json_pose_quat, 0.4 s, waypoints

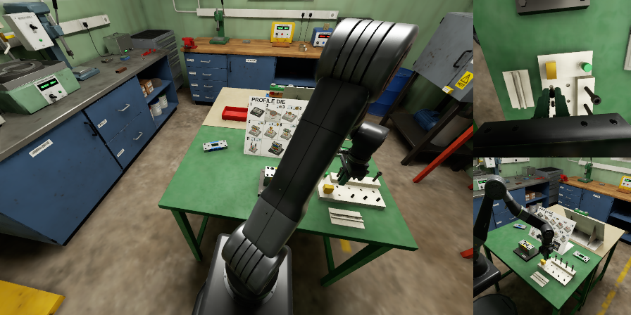R 424 -316 970, 1 -1 -100, 100 1 1, 8. Base. Camera -89 13 1538, 70 13 -70, 18 -98 0
{"arm": {"position": [0.424, -0.316, 0.970], "rotation": [0.005, 0.705, 0.709, 0.000], "gripper": 0.008}, "base": [0.000, 0.000, 0.000]}

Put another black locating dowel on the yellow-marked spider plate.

{"arm": {"position": [0.437, -0.208, 1.006], "rotation": [-0.001, 0.705, 0.709, -0.002], "gripper": 0.000}}
